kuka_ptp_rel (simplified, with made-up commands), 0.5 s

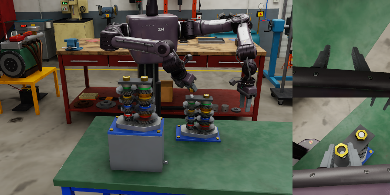R joints 93 13 -96 70 -60 42 -142, 491 110 254, -36 61 -71, 86 50 -1, 26. L joints 108 53 -128 83 -67 14 -150, 526 382 140, 0 -1 -100, -100 -1 0, 46. Torso joints 777. Base. Camera 1747 -346 719, -92 16 -36, 18 98 -2

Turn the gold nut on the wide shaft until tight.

R: PTP_REL {A1 -0.50, A2 -0.81, A3 -0.64, A4 -1.15, A5 0.50, A6 0.03, A7 -0.44}
R: GRIP(0.0)
L: PTP_REL {A1 -0.07, A2 0.01, A3 -0.04, A4 -0.17, A5 0.08, A6 0.09, A7 -0.15}
